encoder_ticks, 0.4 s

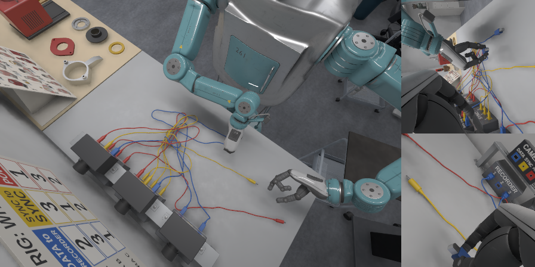R joints 65 -5 -87 98 26 -97 80, 379 122 72, -12 -5 -99, 96 23 -12, 1, tips 15 35 124, 16 58 125, 7 45 63. L joints 94 90 -100 110 145 -43 -141, 461 328 197, 72 -26 -64, 34 94 0, 15, tips 15 -25 125, 15 -67 125, 6 -44 74. Torso joints 265. Base. Camera 658 155 809, -31 -20 -93, -63 78 4
2784,1989,1063,3161,2345,941,2959,1,15,35,124,16,58,125,7,45,63,3116,3077,909,3304,3695,1558,439,15,15,-25,125,15,-67,125,6,-44,74,265,0,0,2048

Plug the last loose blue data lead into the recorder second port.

2883,2007,1070,3096,2554,940,3233,0,21,72,104,24,22,104,7,45,62,3114,3022,905,3306,3673,1609,477,15,15,-25,125,15,-67,125,6,-44,74,265,0,0,2048
